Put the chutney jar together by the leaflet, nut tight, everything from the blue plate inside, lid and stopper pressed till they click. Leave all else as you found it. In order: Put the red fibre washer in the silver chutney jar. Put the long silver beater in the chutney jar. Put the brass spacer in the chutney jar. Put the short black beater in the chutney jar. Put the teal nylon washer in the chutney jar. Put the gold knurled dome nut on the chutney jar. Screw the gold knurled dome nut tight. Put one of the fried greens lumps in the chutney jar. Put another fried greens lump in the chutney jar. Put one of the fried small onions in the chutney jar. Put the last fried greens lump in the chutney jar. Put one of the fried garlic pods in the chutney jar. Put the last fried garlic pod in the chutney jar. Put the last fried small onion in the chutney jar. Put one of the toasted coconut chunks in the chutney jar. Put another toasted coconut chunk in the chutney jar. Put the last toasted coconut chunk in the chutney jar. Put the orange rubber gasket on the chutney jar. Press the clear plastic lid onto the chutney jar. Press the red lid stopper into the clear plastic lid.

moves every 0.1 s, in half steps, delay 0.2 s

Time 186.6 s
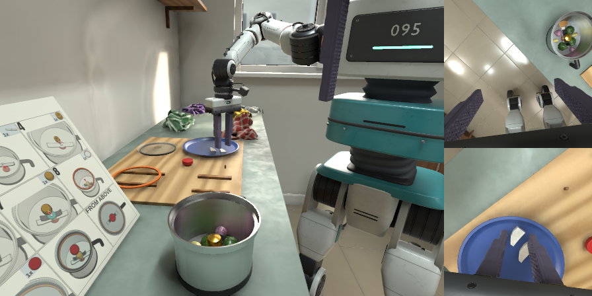C520 R503574459500600501424501435036e539468512 L548511315500600500425500566128e618463296

R500510500
R501502501500500500497
R500500500
R500500500500500500497
hold
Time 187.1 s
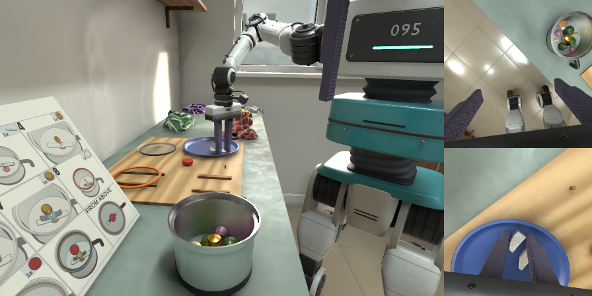C520 R503580459500600501424501435030e536469511 L548511315500600500425500566128e618463296

R500500500500500500497
hold
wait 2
R500490500e510504504
R498480496499502501500
R495468479499512501500
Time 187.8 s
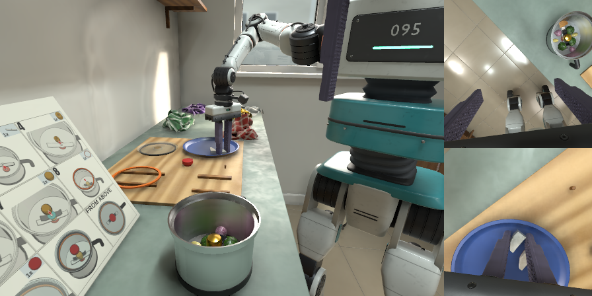C520 R503580459500600501424501435026e536469511 L548511315500600500425500566128e618463296

R488462454500526500500
R483464421500544500500
R476470396500558500500
R477474383500564500500
R480476378500566500500
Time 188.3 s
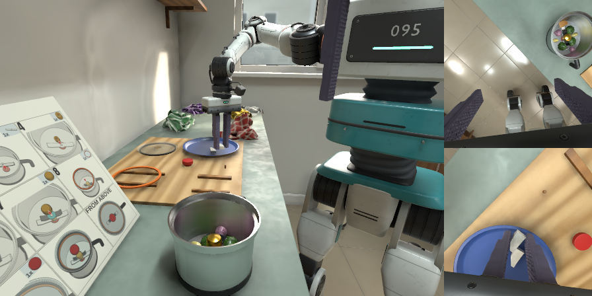C520 R501571449499600500413500451026e532472510 L548511315500600500425500566128e618463296

R485476375500566500500
R490476373500566500500
R494476374499566501500
R498476373499564501500e426540385
R505478374497562500500e440524376
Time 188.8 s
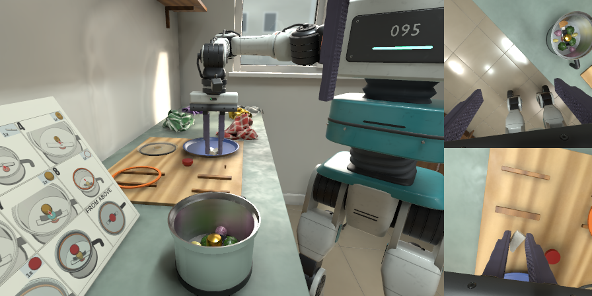C520 R496564415500600501401500511026e502488489 L548511315500600500425500566128e618463296

R508478374499562501500e453522372
R515478375500562500500e465518370
R519476373497562500500e480512369
R521478375499562501500
R518482375499562501500
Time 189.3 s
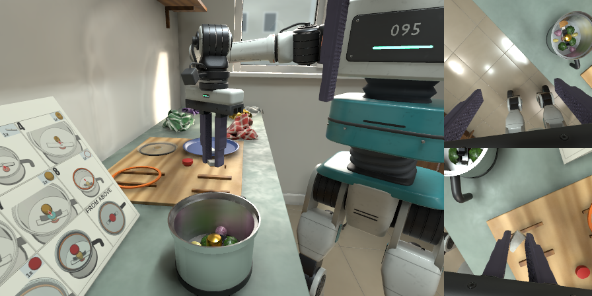C520 R498557380500600501424499565026e486497454 L548511315500600500425500566128e618463296

R515486372497564500500
R512492375497562500500
R509506391499556501500
R507522411497546503500
R505544445496528502500
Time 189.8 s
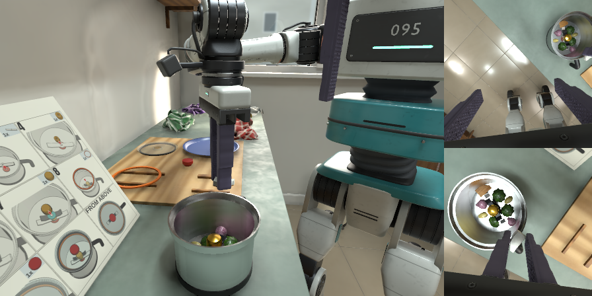C520 R502553345500600501474499597026e489498418 L548511315500600500425500566128e618463296

R509562476497512500500e510522490
R512564492497504500500
R518556498
R518542501499500501500
R513526501
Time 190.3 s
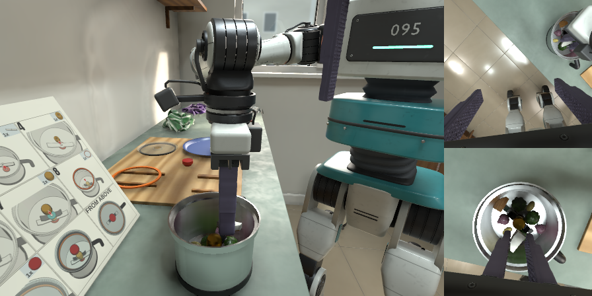C520 R505565332500600501498499600026e494502406 L548511315500600500425500566128e618463296

R506512500
hold
hold
hold
R499500501500500500509
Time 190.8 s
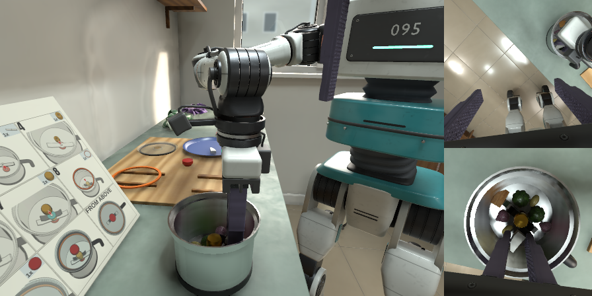C520 R508571332500600500498500600026e495506406 L548511315500600500425500566128e618463296

hold
R500500500
hold
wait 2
R500492500
R500478500
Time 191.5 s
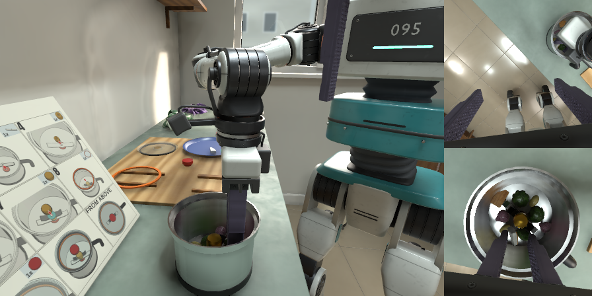C520 R508571332499600500499500600035e495506406 L548511315500600500425500566128e618463296

R499458501
R499434504
R498428517499506499500
R497442541500514497500
R491464571501522499497
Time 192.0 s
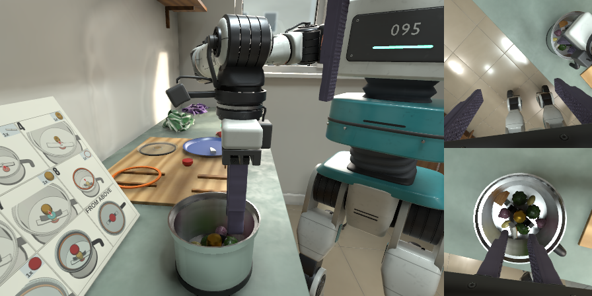C520 R508560332500600500499500600035e494502406 L548511315500600500425500566128e618463296

R488486598500530500500e468496590
R487504617501534499500e471502607
R488512622503536497500e480506615
R488514622503538497500e489500621
R488516622501538499500
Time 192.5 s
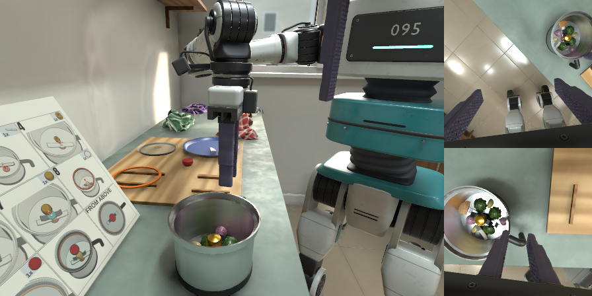C520 R505554357500600499524501597032e487499426 L548511315500600500425500566128e618463296

R488520622503538500500
R488520622504538498500
R486520621503538497500
R486520621501536499500
R488520622501536499500
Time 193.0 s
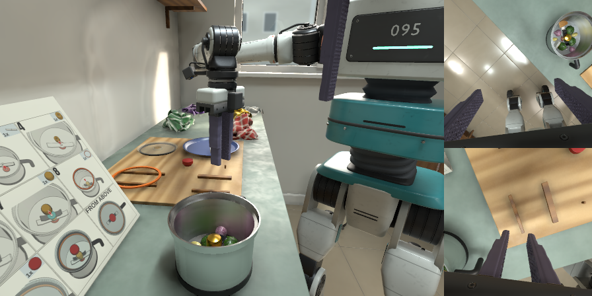C520 R501559390500600499557501582032e488498461 L548511315500600500425500566128e618463296

R489518621501538499500
R487518619501538499500
R486520621501536499500
R486520621500536500500e600442577
R486518621501536501500e599452561
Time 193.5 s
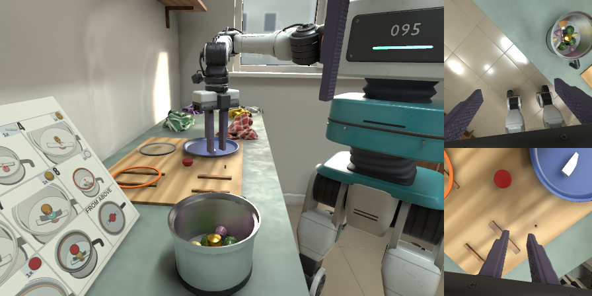C520 R498564424501600499583500556032e507484494 L548511315500600500425500566128e618463296

R487516617501536501500
R487516611501534499500
R489514591501528499500
R494510562501520501500
R496506534501510501500
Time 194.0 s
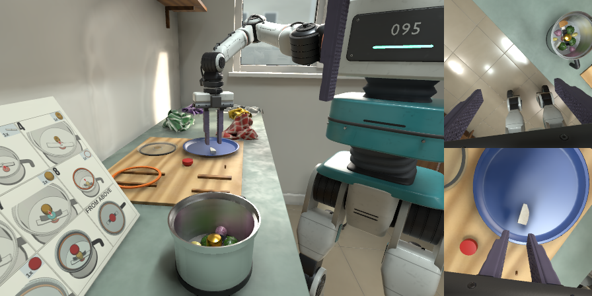C520 R494569455501600499597500526032e533471510 L548511315500600500425500566128e618463296

R498502514
hold
hold
hold
R500510500
R501522501500502500500
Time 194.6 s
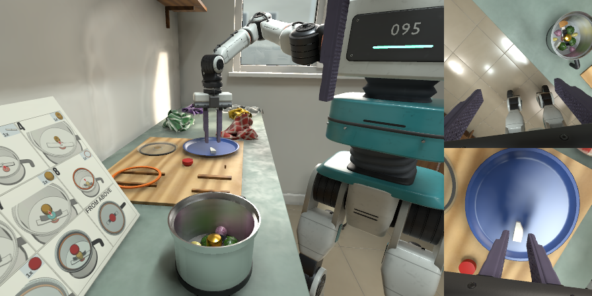C520 R493570462500600500598500520032e539468511 L548511315500600500425500566128e618463296

R501532501
R500538500501500501497e481514496
R500532500
R500520500
R500510500
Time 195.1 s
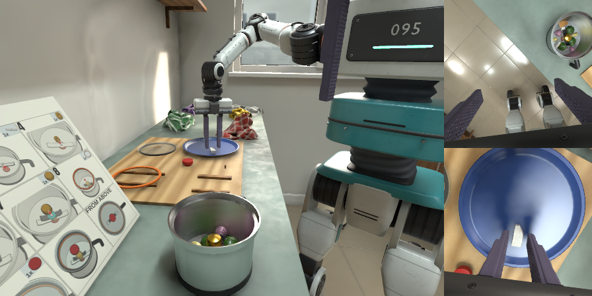C520 R494577462500600500598500519032e535470511 L548511315500600500425500566128e618463296

R501504501500500500497
hold
R500500500500500500497
hold
R500500500500500500497
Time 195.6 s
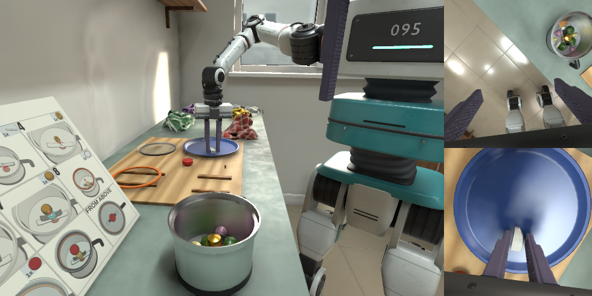C520 R494580462500600500598500519026e534471510 L548511315500600500425500566128e618463296

hold
R500500500500500500497
hold
hold
R500490500
R500478494
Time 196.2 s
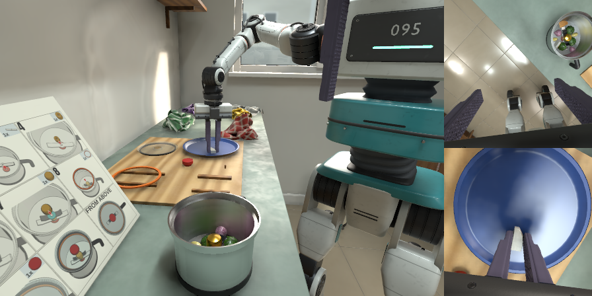C520 R494580462500600500598500519019e534471510 L548511315500600500425500566128e618463296

R501468476499492499500
R501462452499482499500
R500464418500468500500
R500470391500458500500
R503476377501454499500
